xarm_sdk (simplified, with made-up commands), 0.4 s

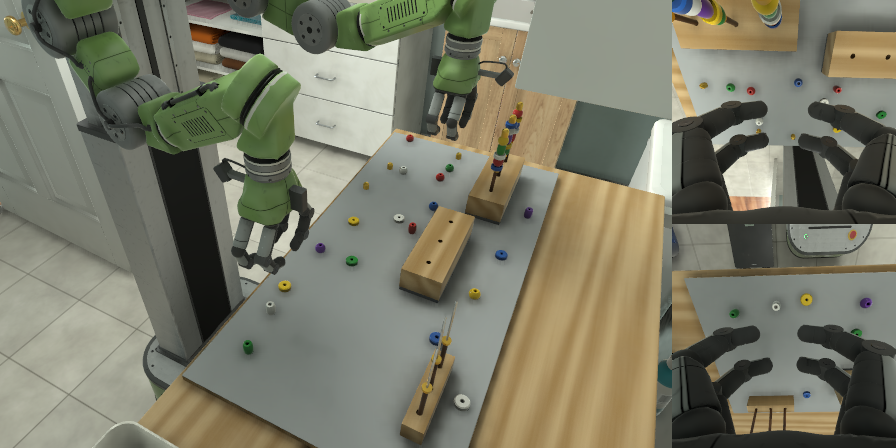R 383 -253 137, 0 0 -100, 0 100 0, 34, tips 18 -29 132, 18 20 131, -18 20 131, -18 -20 130. L 509 147 178, 0 0 -100, 0 -100 0, 37, tips 18 30 132, 18 -23 131, -18 -23 131, -18 23 131. Base. Camera 713 -689 649, -36 68 -64, 88 47 0
right.set_servo_cartesian([383.1, -253.5, 137.0, 180.0, -0.1, 180.0])
right.set_gripper_position(229)
right.move_thumb(18.4, -29.5, 131.9)
right.move_index(18.4, 20.4, 130.6)
right.move_middle(-18.4, 20.4, 130.6)
right.move_ring(-18.4, -20.1, 130.5)
left.set_servo_cartesian([509.4, 147.4, 177.6, 180.0, 0.1, 0.0])
left.set_gripper_position(248)
left.move_thumb(18.4, 29.5, 131.7)
left.move_index(18.4, -23.2, 130.7)
left.move_middle(-18.4, -23.2, 130.7)
left.move_ring(-18.4, 23.2, 130.7)
base.move(0.0, 0.0, 0.0)

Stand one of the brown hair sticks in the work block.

right.set_servo_cartesian([383.1, -253.4, 137.0, 180.0, -0.1, 180.0])
right.set_gripper_position(138)
right.move_thumb(18.4, -20.0, 131.0)
right.move_index(18.4, 16.5, 130.6)
right.move_middle(-18.4, 16.4, 130.6)
right.move_ring(-18.4, -16.1, 130.5)
left.set_servo_cartesian([509.5, 147.5, 177.6, 180.0, 0.0, 0.0])
left.set_gripper_position(176)
left.move_thumb(18.4, 21.4, 129.7)
left.move_index(18.4, -20.3, 129.8)
left.move_middle(-18.4, -20.3, 129.8)
left.move_ring(-18.4, 20.3, 129.8)
base.move(-0.1, 0.1, 0.0)
